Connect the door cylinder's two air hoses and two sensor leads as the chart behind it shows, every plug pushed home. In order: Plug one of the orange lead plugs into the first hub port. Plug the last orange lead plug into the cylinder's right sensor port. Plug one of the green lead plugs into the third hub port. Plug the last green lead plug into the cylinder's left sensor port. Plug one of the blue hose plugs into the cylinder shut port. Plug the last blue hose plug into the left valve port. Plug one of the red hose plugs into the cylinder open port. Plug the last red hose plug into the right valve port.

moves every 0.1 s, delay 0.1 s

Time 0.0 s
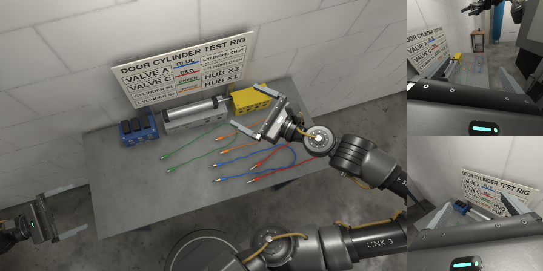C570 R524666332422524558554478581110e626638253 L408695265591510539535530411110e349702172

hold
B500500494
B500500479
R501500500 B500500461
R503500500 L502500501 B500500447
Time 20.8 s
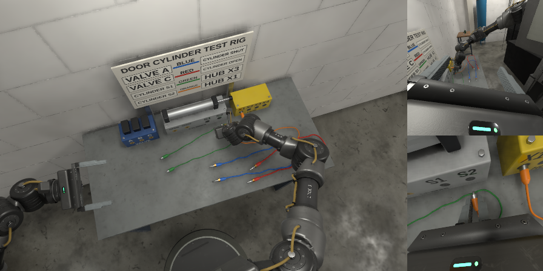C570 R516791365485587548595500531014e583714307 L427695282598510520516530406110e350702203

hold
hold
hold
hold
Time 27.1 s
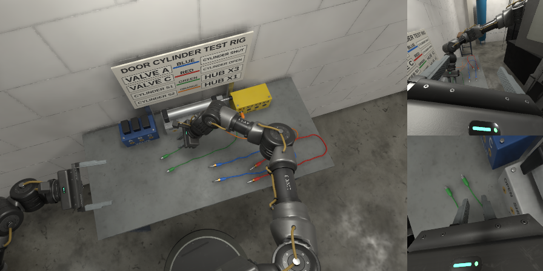C570 R465779339448585488478500598029e552705317 L427695282598510520516530406110e350702203

R475511485500481500500
R479513488500484500500
R486515491500488500500
R493510495500493500500
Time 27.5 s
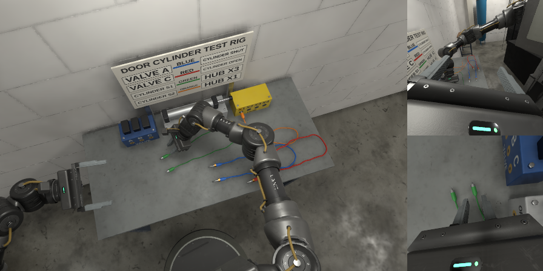C570 R456785334452585477456500590029e537705317 L427695282598510520516530406110e350702203

R498504499
hold
hold
hold
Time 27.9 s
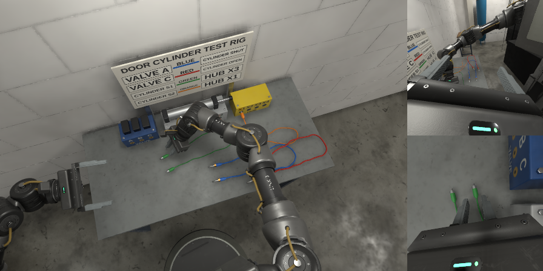C570 R456786334453585475454500589029e535705316 L427695282598510520516530406110e350702203

R495509497500499500500
R489519494
R485525492500499500500
R486525492500499500500
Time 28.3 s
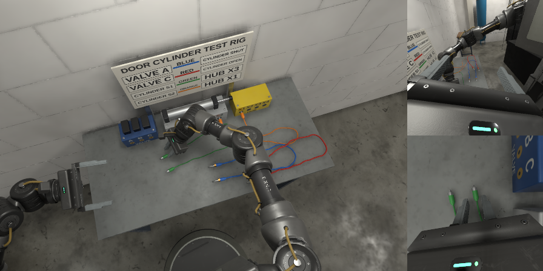C570 R452792332453585475453500588029e529708314 L427695282598510520516530406110e350702203

R489520493
R493514496
R496507498
hold
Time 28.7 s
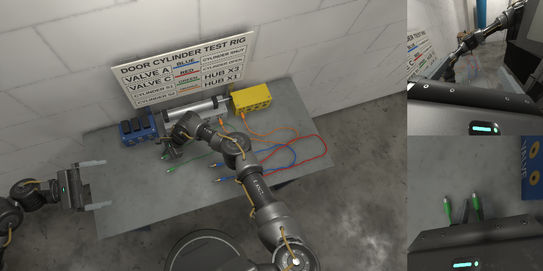C570 R448798330453584474452500588029e523711311 L427695282598510520516530406110e350702203

hold
hold
R500499500500500500472
hold
hold
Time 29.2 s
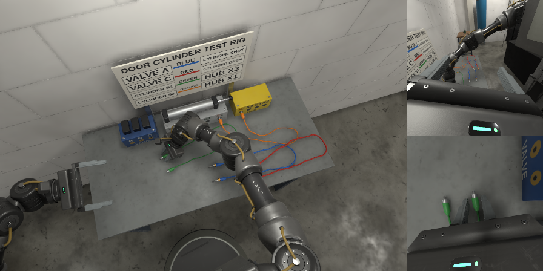C570 R448798330453585474452500588016e523711311 L427695282598510520516530406110e350702203

hold
hold
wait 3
R503490501
R507478502500501500500
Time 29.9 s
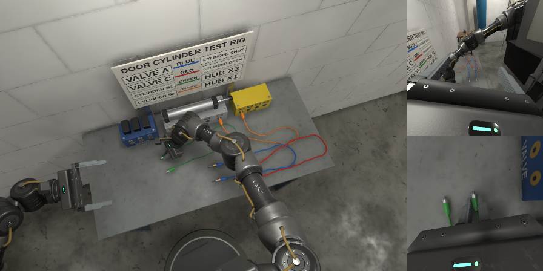C570 R448798330453585474452500588014e524711311 L427695282598510520516530406110e350702203

R514465505500506500500
R521459507500511500500
R532461512500516501500
R541470515500518501500
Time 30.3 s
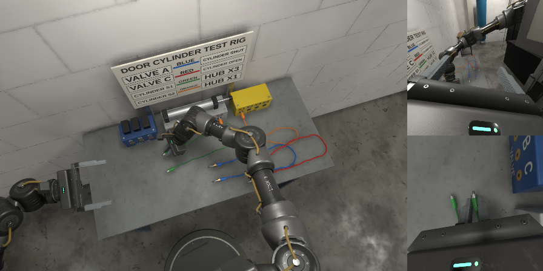C570 R455784333451585480462499593014e543706317 L427695282598510520516530406110e350702203

R546480518499519500500
R546487519499519500500
R545493518499519500500
R543497518500519500500
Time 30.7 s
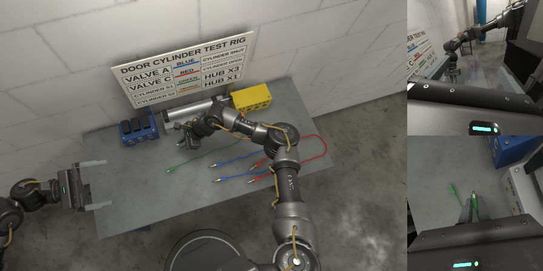C570 R473776340447585494489500599014e566705316 L427695282598510520516530406110e350702203

R543498518500520500500
R542500517500520500500
R541500517500520500500
R541500517500519500500
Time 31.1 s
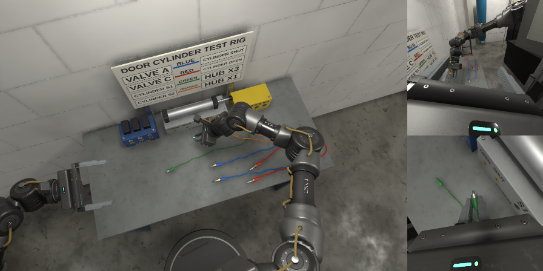C570 R491775348447584509517500599014e582705312 L427695282598510520516530406110e350702203

R540500517500519500500
R541500517501520500500
R541500516501520500500
R542500517500520500500
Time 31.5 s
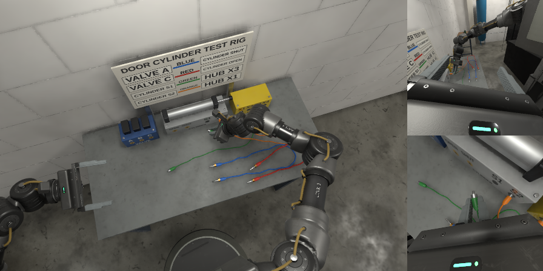C570 R507775355452584524544500590014e594703307 L427695282598510520516530406110e350702203

R542500517500519500500
R543500517500519500500
R544500517500520500500
R545501518500520500500
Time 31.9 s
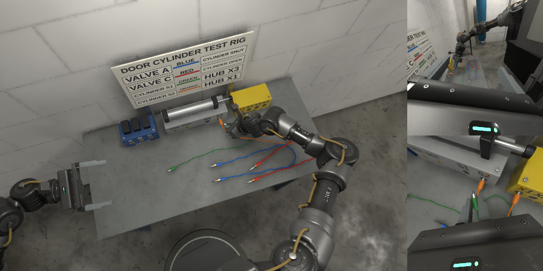C570 R525775362460584536567500574014e603701302 L427695282598510520516530406110e350702203

R547502518500519500500
R548503519501519500500
R550508521500520499500
R550513523500519499500
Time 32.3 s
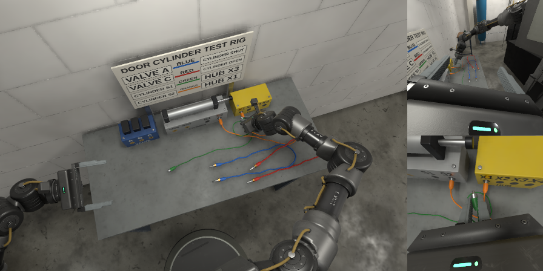C570 R545776370471584546585500553014e609699298 L427695282598510520516530406110e350702203

R542521523500517500500
R532528522501514500500
R517529517501509500500
R507523511501504499500
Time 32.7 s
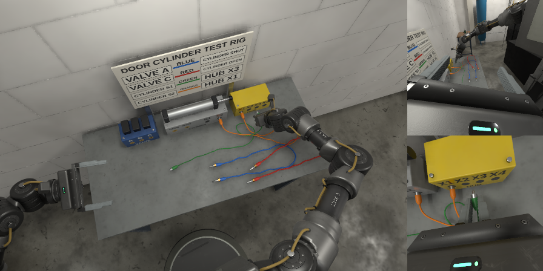C570 R560786380482584551595501532014e607704298 L427695282598510520516530406110e350702203

R501513504
R499504501
R499500499500500500500
hold
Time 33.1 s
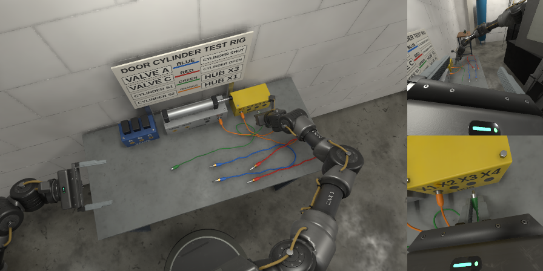C570 R561790382484584552595500530014e605706299 L427695282598510520516530406110e350702203

hold
R498499505499500500500
R495498510
R495499511
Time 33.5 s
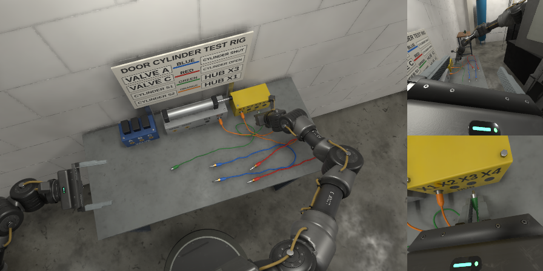C570 R561790383484585551595500530014e603706300 L427695282598510520516530406110e350702203

R496500509
R498500508
R498499508
R496499509
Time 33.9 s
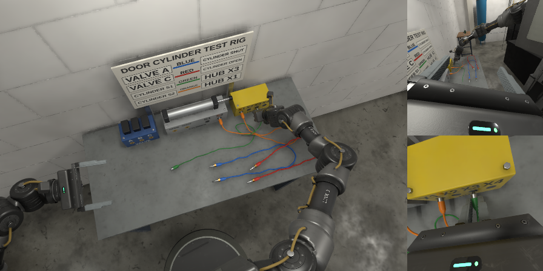C570 R560790386484585550595500530014e600707302 L427695282598510520516530406110e350702204

R496500510
R496500511
R496500511
R497500509
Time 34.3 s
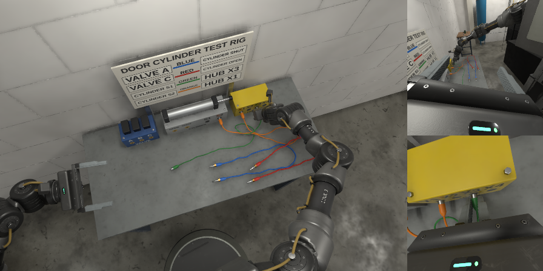C570 R559790388484585550595500530014e598707303 L427695281598510520516530406110e350702204

R496500509
hold
L499501503
R497500509
R497500506 L499501503
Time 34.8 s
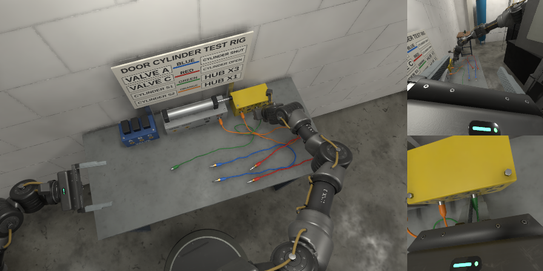C570 R559790388485586549595500530014e597707303 L427694281598510520516530406110e350702203

R499500500
R499500498
R499500498
hold
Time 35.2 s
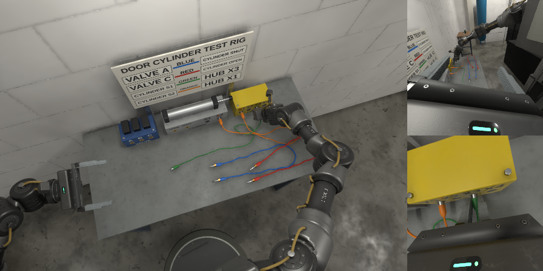C570 R559790388484585551595500530014e599707302 L427695282598510520516530406110e350702203

R498499498
R499499498 L500500500
R499499498499500501515
R499500499
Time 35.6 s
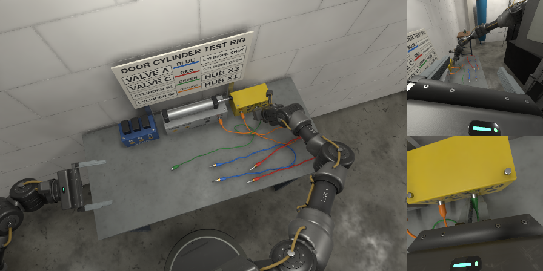C570 R559790388484585551595500530014e599707302 L427695282598510520516530406110e350702203

R498500500500499500500
hold
hold
hold
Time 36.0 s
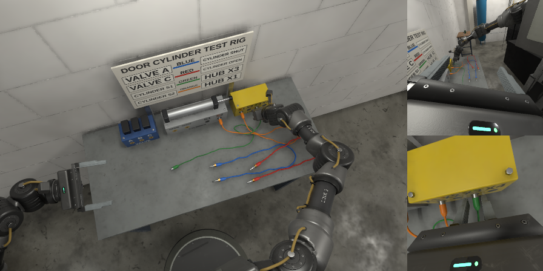C570 R559790388484585551595500531029e599707302 L427695282598510520516530406110e350702204

hold
hold
R501489495
R501478490
